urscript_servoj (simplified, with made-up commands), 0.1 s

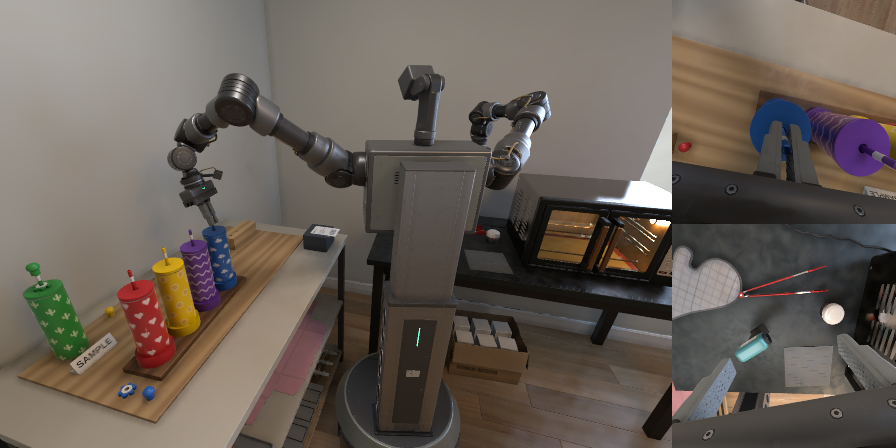R joints 126 38 -130 87 -76 29 133, 563 -386 1115, 0 0 -100, 0 -100 0, 110. L joints 35 140 -86 96 -67 48 127, -41 673 1115, -6 -31 -95, -98 21 0, 7. Torso joints 774. Base. Camera -942 248 1532, 90 2 -43, 3 -100 0
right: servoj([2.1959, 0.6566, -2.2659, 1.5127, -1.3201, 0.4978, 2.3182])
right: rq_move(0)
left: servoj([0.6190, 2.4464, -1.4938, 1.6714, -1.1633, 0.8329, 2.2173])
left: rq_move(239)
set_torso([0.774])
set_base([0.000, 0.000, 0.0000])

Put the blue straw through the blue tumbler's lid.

right: servoj([2.1957, 0.6572, -2.2662, 1.5129, -1.3196, 0.4969, 2.3180])
left: servoj([0.6479, 2.4352, -1.5114, 1.6846, -1.1517, 0.8003, 2.2354])
left: rq_move(245)
set_base([0.000, 0.000, -0.0004])
